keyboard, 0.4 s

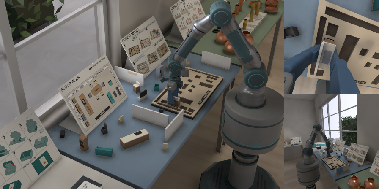R 180 1409 1920, 5 100 4, 50 -6 86, 29. Base. Camera 1463, 0 58 81, 100 1 0

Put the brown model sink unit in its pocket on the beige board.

> a4 f3 k1 j1 x6
